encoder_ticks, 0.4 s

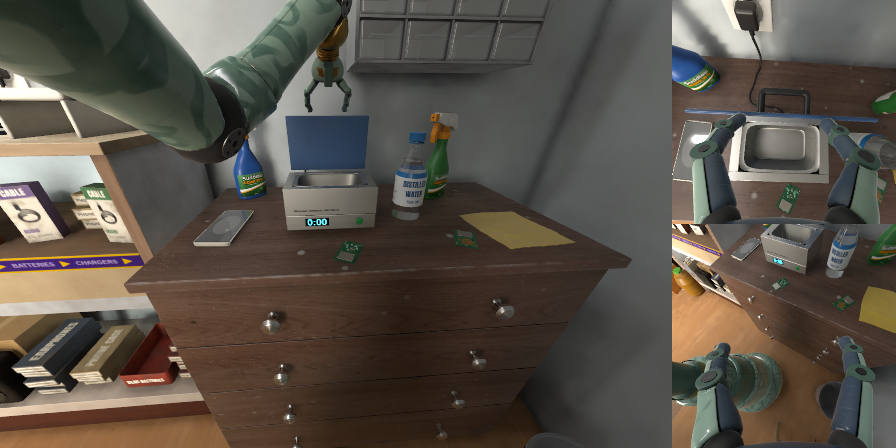R joints 45 45 -27 127 92 -79 74, 341 -58 247, 12 76 -64, 98 -19 -4, 83, tips 0 -50 96, 0 49 97. L joints 50 41 -6 89 16 -103 127, 486 416 237, 43 43 -80, 70 -71 0, 60, tips 0 35 96, 0 -35 97. Torso joints 387. Camera 103 60 243, 67 58 -47, 66 -76 0
2560,2564,1736,3498,3094,1153,2895,83,0,-50,96,0,49,97,2616,2511,1976,3058,2230,879,3490,60,0,35,96,0,-35,97,387

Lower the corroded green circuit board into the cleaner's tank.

2560,2564,1736,3497,3094,1153,2895,83,0,-49,96,0,49,97,2531,2510,1983,3086,2185,978,3522,48,0,32,96,0,-28,97,387
